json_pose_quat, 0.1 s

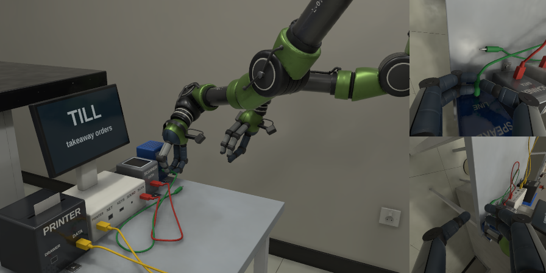R 503 217 72, -12 72 -68, -36 61 71, 25, tips 0 -22 145, 12 20 147, -12 20 147. L 560 383 28, -16 31 -94, -46 82 35, 3, tips 0 10 128, 12 -10 130, -12 -11 130. Base. Camera -314 825 461, 80 -51 -31, -54 -84 0
{"right": {"position": [0.503, 0.217, 0.072], "rotation": [0.018, -0.191, 0.897, 0.398], "gripper": 0.025, "thumb": [0.000, -0.022, 0.145], "index": [0.012, 0.020, 0.147], "middle": [-0.012, 0.020, 0.147]}, "left": {"position": [0.560, 0.383, 0.028], "rotation": [0.037, 0.250, -0.952, -0.173], "gripper": 0.003, "thumb": [0.000, 0.010, 0.128], "index": [0.012, -0.010, 0.130], "middle": [-0.012, -0.011, 0.130]}, "base": [0.000, 0.000, 0.000]}

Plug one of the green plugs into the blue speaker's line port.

{"right": {"position": [0.504, 0.217, 0.072], "rotation": [0.018, -0.191, 0.897, 0.397], "thumb": [0.000, -0.021, 0.145]}, "left": {"position": [0.570, 0.388, 0.029], "rotation": [0.038, 0.250, -0.953, -0.169], "gripper": 0.000, "thumb": [0.000, -0.004, 0.119], "index": [0.012, 0.001, 0.124], "middle": [-0.012, 0.000, 0.124]}}
